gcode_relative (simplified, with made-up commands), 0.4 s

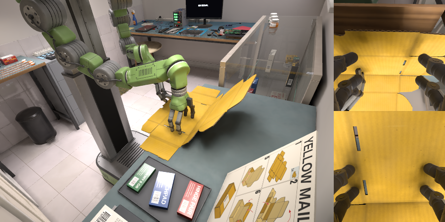R 583 -74 17, 5 0 -100, 1 100 0, 96, tips 19 -56 147, 18 56 146, -18 55 147, -18 -56 147. L 450 67 48, 66 0 -75, 1 100 0, 85, tips 18 48 147, 18 -53 146, -18 -49 147, -18 49 147. Base. Camera 895 -583 544, -48 63 -61, 83 54 -10

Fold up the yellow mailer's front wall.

T1 G91 G1 X0.0 Y0.0 Z0.0 A0.0 B0.0 C0.0 S96.3
T2 G91 G1 X-69.8 Y-19.0 Z-38.5 A0.0 B4.6 C0.1 S78.0
T2 M100 (thumb) 0.2 2.8 0.8
T2 M100 (index) 0.0 0.8 0.7
T2 M100 (ring) 0.0 0.4 -0.4
